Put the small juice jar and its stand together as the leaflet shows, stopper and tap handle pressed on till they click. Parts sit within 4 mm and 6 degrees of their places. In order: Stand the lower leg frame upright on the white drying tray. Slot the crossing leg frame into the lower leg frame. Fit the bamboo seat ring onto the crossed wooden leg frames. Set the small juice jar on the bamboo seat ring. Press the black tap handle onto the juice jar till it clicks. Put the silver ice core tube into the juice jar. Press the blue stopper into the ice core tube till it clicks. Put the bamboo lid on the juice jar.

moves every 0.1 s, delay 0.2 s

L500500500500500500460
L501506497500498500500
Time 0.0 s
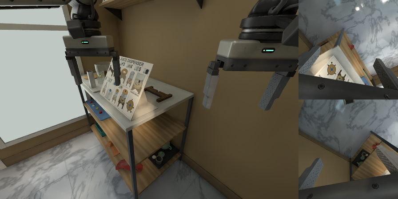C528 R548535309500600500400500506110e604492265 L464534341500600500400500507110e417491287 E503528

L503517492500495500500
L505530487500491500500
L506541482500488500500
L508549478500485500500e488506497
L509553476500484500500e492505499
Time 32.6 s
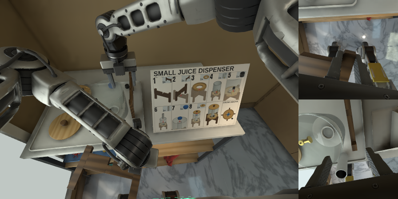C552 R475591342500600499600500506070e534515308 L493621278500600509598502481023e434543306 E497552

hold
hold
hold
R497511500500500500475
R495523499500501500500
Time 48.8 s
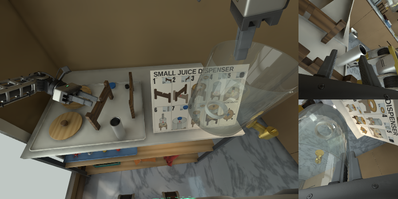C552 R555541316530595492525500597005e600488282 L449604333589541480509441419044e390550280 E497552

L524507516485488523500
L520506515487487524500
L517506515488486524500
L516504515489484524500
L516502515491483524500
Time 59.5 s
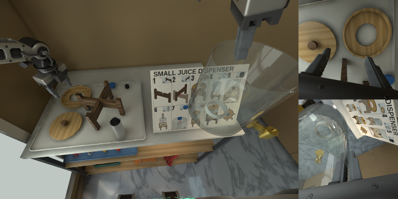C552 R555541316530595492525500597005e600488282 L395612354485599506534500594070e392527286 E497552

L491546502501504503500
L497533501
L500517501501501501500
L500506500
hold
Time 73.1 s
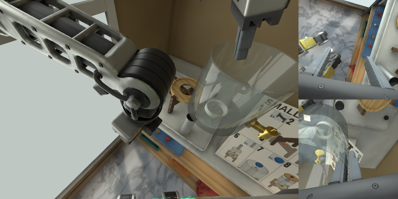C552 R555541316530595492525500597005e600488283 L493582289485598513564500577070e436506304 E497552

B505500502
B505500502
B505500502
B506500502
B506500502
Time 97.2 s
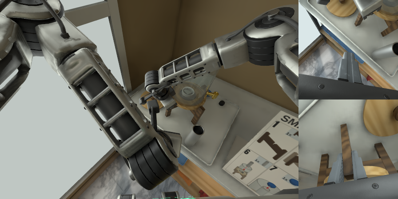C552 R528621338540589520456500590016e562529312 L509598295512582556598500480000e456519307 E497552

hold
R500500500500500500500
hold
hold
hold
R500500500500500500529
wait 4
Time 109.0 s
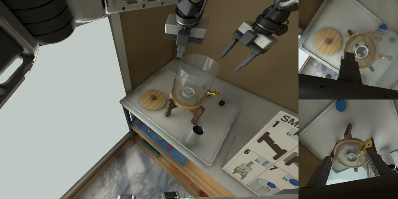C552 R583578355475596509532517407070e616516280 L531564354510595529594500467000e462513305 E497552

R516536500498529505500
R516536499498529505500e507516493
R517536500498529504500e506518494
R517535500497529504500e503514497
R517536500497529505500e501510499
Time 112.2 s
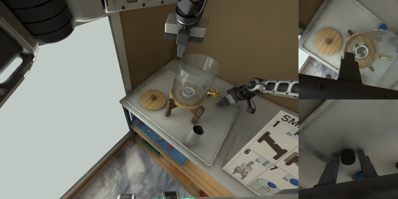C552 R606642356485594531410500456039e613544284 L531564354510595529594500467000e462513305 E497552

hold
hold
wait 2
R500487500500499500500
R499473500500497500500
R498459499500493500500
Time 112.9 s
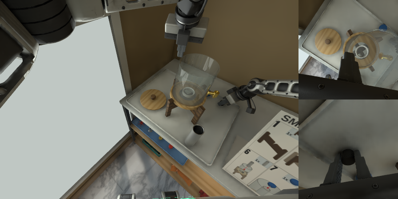C552 R606640356485594531410500456025e614542283 L531564354510595529594500467000e462513305 E497552

R497450498499489500500
R497443498499485500500
R495441498500483500500
R493440496500482500500
R491441494500482500500
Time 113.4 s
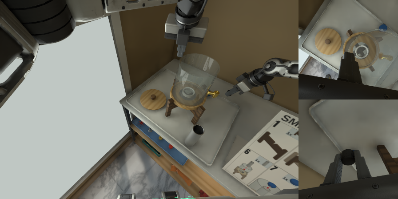C552 R604613355479594527422500438025e621530276 L531564354510595529594500467000e462513305 E497552

R482446490499480500500e504483491
R472453485499479500500e503484492
R460469479499479500500
R453485474500481501500 L500501500
R453500474500484501500 L500505500
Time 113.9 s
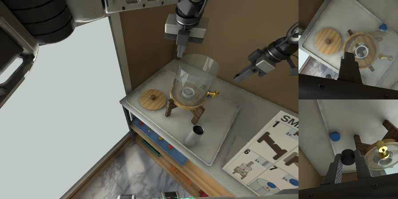C552 R592588349471594517449500414025e624523270 L531564354510595529594500467000e462513305 E497551

R459508477500487501500 L501509499
R473516485499492500500 L501510499
R488518494499496500500 L501508499
R497513499
L500501500
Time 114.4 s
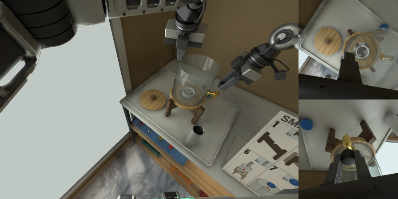C552 R575592339468594511467500405025e623524270 L532568354510595529594500467000e462515305 E497552

hold
hold
hold
R500502501501500500500
R499504502501501501500
R499506501
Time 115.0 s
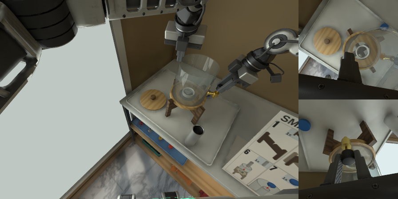C552 R575593339468594511468500405025e623524271 L532568354510595529594500467000e462515305 E497552

R500506501
R500506500
R500506500
R500506500
R501505500
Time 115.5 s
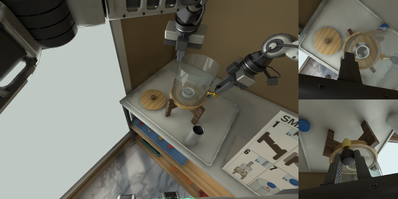C552 R574597340467594512467500406025e623525271 L532568354510595529594500467000e462515305 E497552

R501507500
R501508500
R500500500
hold
hold
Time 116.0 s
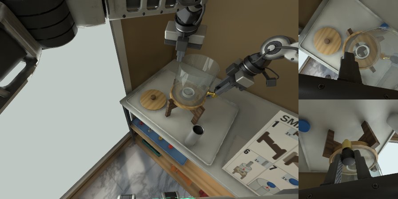C552 R575597340467594512467500406025e623526271 L532568354510595529594500467000e462515305 E497551

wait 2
R500500501
L500502500
R500501500 L500510500
R500503500 L500515500
R500508500 L500511500
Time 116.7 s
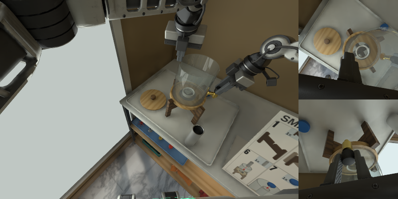C552 R574597340467594511467500406025e623525271 L532569354510595529594500467000e462515305 E497552

R500513501
R500514501
R500515500
R500516500
R501513500
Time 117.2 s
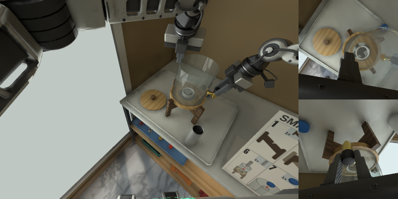C551 R575599341467593513467501406025e623526273 L532570355511595530594500467000e462516307 E497551

R501506500
R500500500 L500509500
R500499500 L500502500
L499496500
L499495500
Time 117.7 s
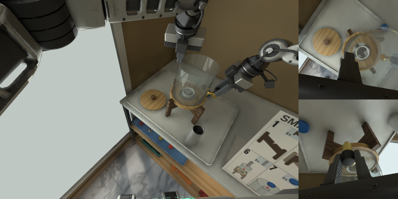C552 R575599340467594512467500406025e623526272 L532569354511595530594500467000e461515306 E497552

L500496500
hold
hold
R500498500500500500540 L497487501500500500540
R500498500500500500540 L490476503500500500540
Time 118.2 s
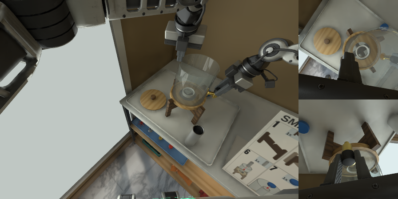C552 R574599340467594512467500406025e623526271 L532568354510595529594500467000e462515305 E497552

R500498500500500499531 L472479508501502500540
R501498500 L455494513501505499539
R503490499 L452515514501511498500
R506480497 L461534511502516498500
R507467495 L477550506502517499500
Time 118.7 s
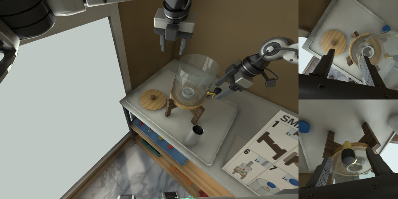C552 R575598340468594512467500406070e623526271 L518562358513595530593499462070e446513307 E497552

R506457495 L490559503502516499500
R501448494 L497564501502515499500
R494445490 L499565501502515499500
R483452480 L499564501502515498500
R474465470500498500500e503491489 L499563500503514498500
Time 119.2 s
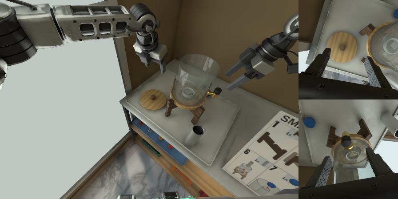C552 R577576337468594512467501406070e626522265 L510590361524593527577499436070e436531308 E497552

R467481460500493499500 L499561500503514499500
R462495455500487497500 L500557499502513499500
R463505454500480495500 L500545500501509499500
R466510457500475495500 L500532500501504499500
R472523464500472494500 L500516500
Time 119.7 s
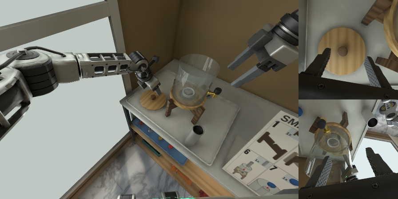C552 R561563318470595509479502402070e626519262 L509623361532592524559500419070e438549306 E497552

R480536474500472494500 L500506500500500500500
R488549483500472493500
R494556489500472494500e489505524
R497557493501474494500
R498553495501477495500
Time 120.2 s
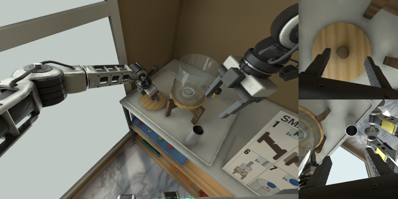C552 R549581304480598496530502405070e622520272 L509629361534591523557500418070e439552305 E497552

R499542497501485496500
R500530498501492498500
R500515499
R500505500
hold
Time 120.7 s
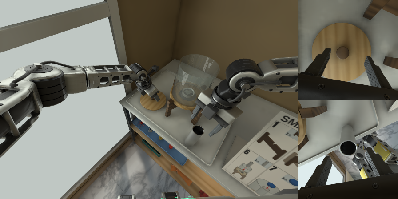C552 R549604301489599492557500418070e618525280 L509629361534591523557500418070e439552305 E497552

hold
R500508500
R499517500499500500500
R499523500e495505508
R499523500
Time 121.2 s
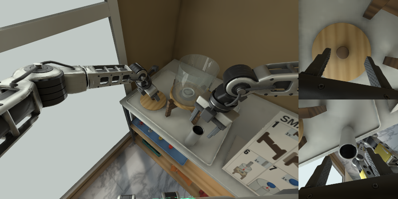C552 R549608301489599492557500418070e617527281 L509629361534591523557500418070e439552305 E497552

R499519500500501500500
R499514499
R499508499
hold
R500500500
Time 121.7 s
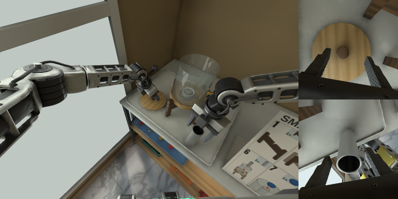C552 R548616301489599491556499417070e615530284 L509629361534591523557500418070e439552305 E497552

hold
R500500500500500500460
R500500500500500500460
R500500500500500500460
R500500500500500500490
R500500500500500500490
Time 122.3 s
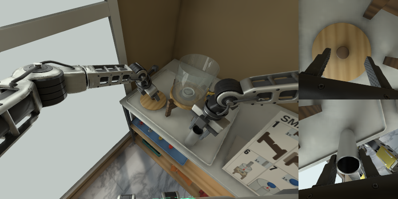C552 R548617301489599492556499417043e615530284 L509629361534591523557500418070e439552305 E497552

R500500500500500500490
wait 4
R500486500
R500471501
R500456502500501500500
R500447502
R500441503500502500500e507477487
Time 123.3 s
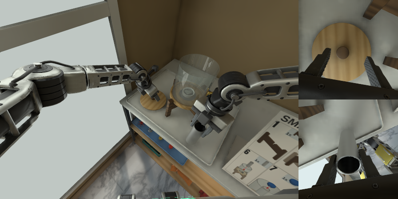C552 R548606302489599492556499417043e617526281 L509629361534591523557500418070e439552305 E497552

R500439503500502500500e504476489
R499438503500502500500e503477490
R499438503500502500500e501479492
R500438503500502500500e499481494
R500439504500502500500e497479496
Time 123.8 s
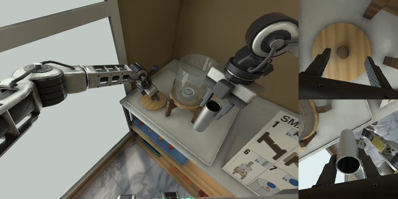C552 R548573303488599492553500415043e619514275 L509629361534591523557500418070e439552305 E497552

R500439506500502500500e494478498
R499441510500502500500e491478502
R499447523500503500500e486479508
R500457537500503500500e481481515
R500476550500503500500e478487521
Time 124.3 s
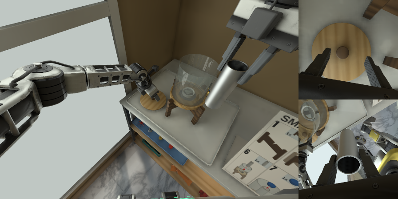C552 R548542309488599493549500413043e615503276 L509629361534591523557500418070e439552305 E497551

R500493558e476493525
R500505562500502500500e474498527
R500511561501503500500
R500522551
R501532539501502500500
